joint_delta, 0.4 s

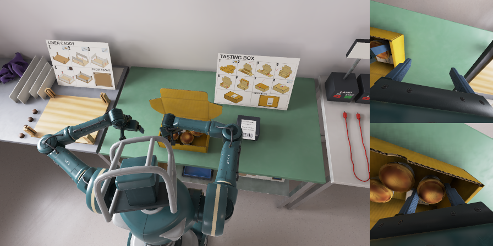R joints 87 7 -96 90 -101 77 -127, 444 66 53, 15 9 -98, -53 85 -1, 64. L joints 100 67 -93 127 86 -86 60, 398 258 147, 21 -1 -98, 0 100 0, 97. Torso joints 356. Base. Camera -115 -219 1220, 48 17 -86, 18 -98 -9

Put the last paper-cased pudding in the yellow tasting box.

R487498489495486487501499 B500500500
